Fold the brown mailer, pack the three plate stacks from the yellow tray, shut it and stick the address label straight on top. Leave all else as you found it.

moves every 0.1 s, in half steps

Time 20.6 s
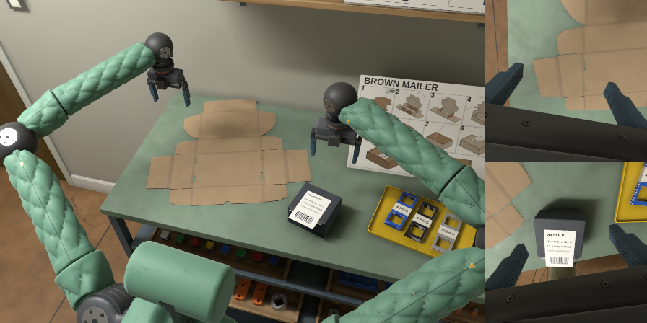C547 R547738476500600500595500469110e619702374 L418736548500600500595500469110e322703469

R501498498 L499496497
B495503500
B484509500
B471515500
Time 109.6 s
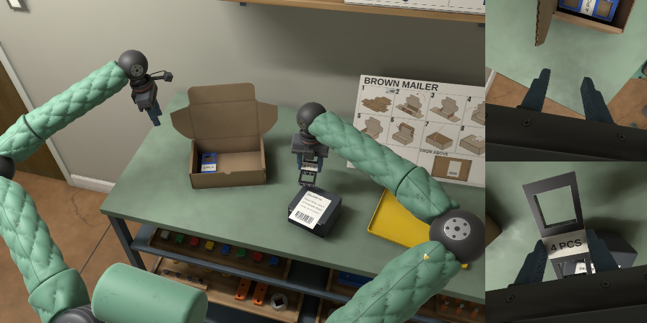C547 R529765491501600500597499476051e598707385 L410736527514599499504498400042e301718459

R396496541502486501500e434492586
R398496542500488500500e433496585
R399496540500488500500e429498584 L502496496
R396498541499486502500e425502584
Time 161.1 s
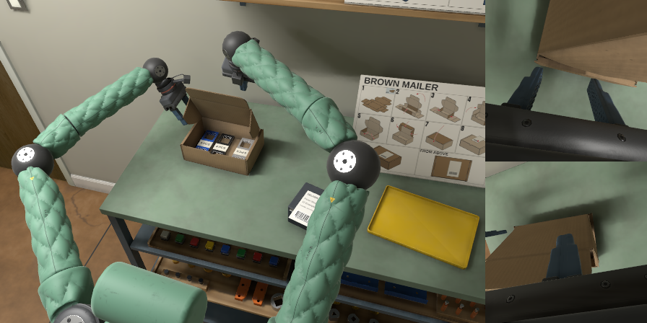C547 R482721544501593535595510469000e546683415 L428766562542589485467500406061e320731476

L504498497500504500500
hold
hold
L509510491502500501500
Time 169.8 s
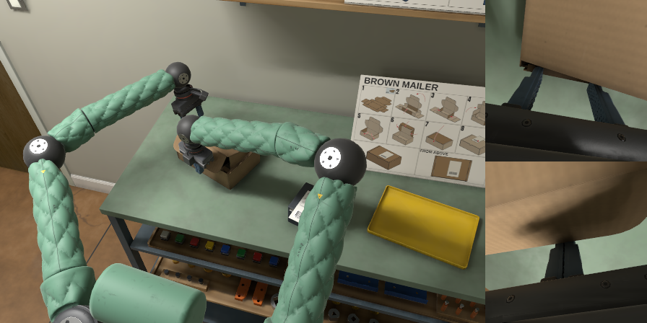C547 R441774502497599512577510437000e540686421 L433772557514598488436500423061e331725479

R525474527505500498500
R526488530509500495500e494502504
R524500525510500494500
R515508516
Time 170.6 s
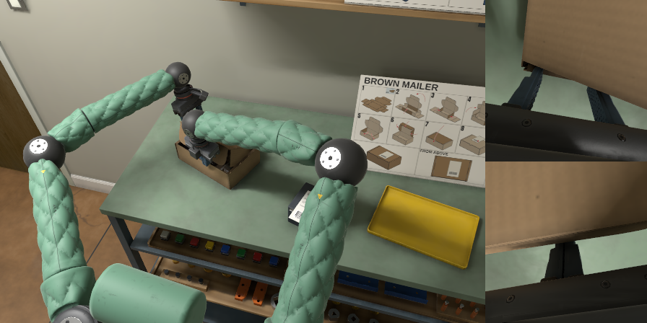C547 R446773509501598518577511438000e540686420 L433772557514598488436500423061e331725479

R503510499500500500500
hold
L501516498503502499486
L500494500
L500466500504500502467e514490502
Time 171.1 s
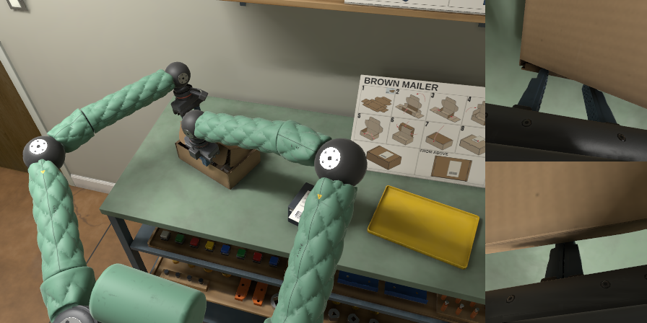C547 R446773509501598518577511438000e540686420 L433772557514598488436500423037e331725479

L503428493505500504500e518468495
L512404475506502505490e520458492
L531424448506502505500e517464493
R503510499 L552462427e517478497
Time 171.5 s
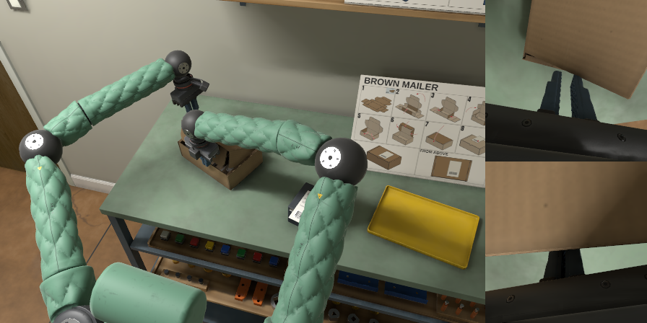C547 R447772508502598518577510437003e540685420 L436757552511599493436502423013e332717476

L556500420499500502500e511492501
L549528421
L520546443
R497508507 L504558460
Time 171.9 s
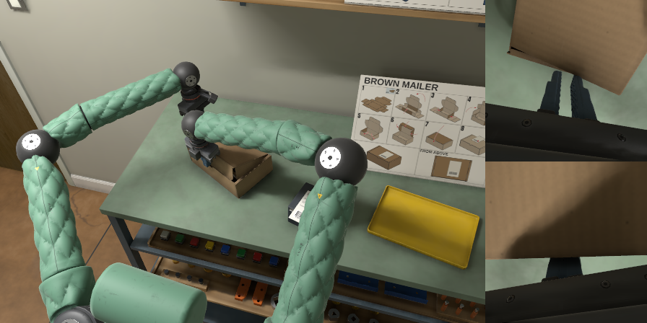C547 R447773508502599517577509437000e540685420 L441763542510599495436502423014e331716475

R489490499504498502500 L497556470495500497500
R482472487508498497500 L500550473e494528508
R474450472515498492500e465460481 L501542480
R471434459522498486500 L498526490
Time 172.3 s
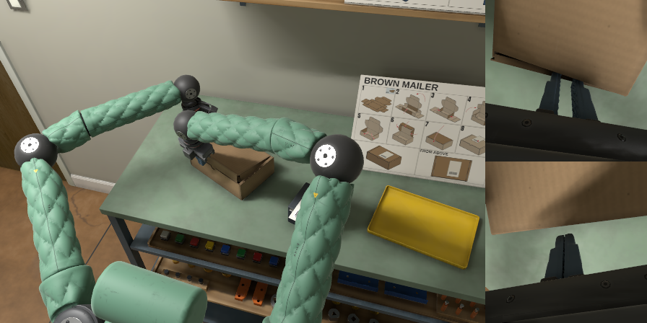C547 R443766505506597523578510438000e537680417 L441772539511599493436501423016e327720475

R479434465521500484500 L499512493
R491446482518500486500
R501470498
hold
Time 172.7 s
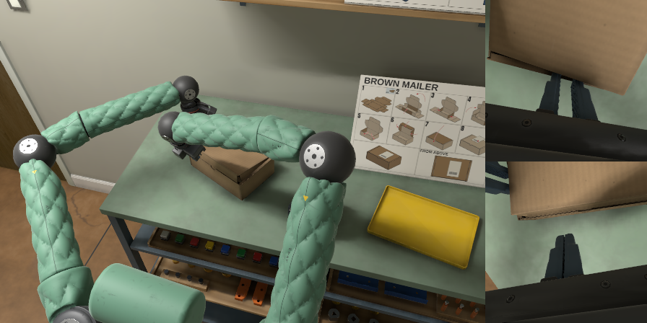C547 R440757501513593533579510439000e531670410 L440772538511599492436501423016e327721476

R504500500500500500500
R501498498
hold
R513498500496502503500
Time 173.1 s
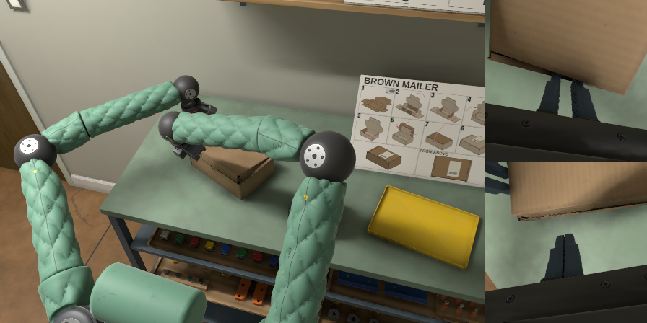C547 R440758502513594533579510439000e530670410 L440772538511599492436501423016e327721476

R539498506490504506500e527524513
R569502513482506509500e552538516
R589506518476508513500e570552520
R583520517478508514500
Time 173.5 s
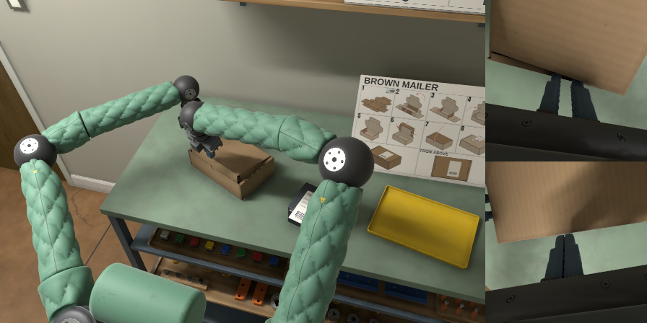C547 R455759505507598519575508434000e541676411 L440772538511599492436501423015e327721476

R556536513482506514500
R526542506489502508500
R508534502494500504500
R503528499
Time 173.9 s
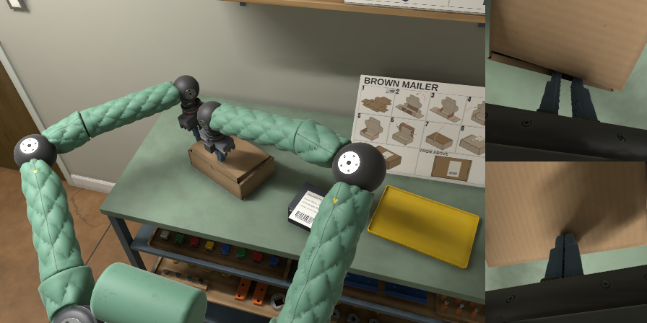C547 R460767506502599512574507433000e549684414 L440772538511599492436501423015e327721476

R504528497e496518518
R505530498
R503528499
R503530499
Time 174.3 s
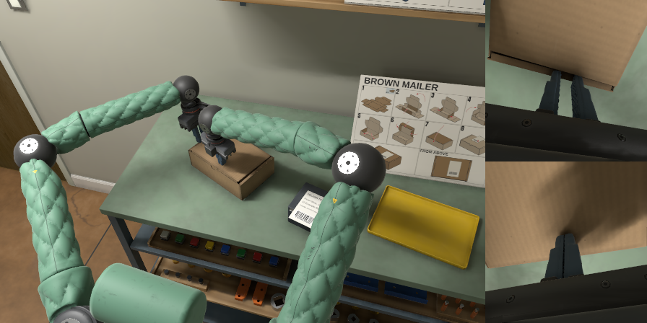C547 R460770506502599513573507433000e549685415 L440772538511599492436501423016e327721476

hold
hold
R505502498 L502500501
R512476493500500500500e504500495 L496488503
